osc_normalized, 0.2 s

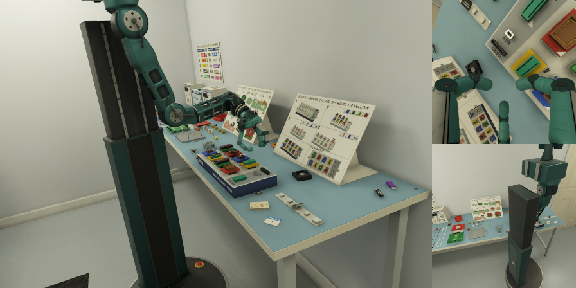R 277 358 110, 42 0 -91, -91 1 -42, 44, tips 0 -30 136, 26 15 136, -26 15 136. Base. Camera 1056 -383 509, -78 54 -32, 59 80 -11

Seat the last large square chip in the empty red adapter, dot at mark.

[0.000, 0.000, 0.000, 0.000, 0.000, 0.000, 0.40, 0.000, 0.000, 0.000, 0.000, 0.000, 0.000, 0.000, 0.000, 0.000, 0.210, -0.005, -0.076]
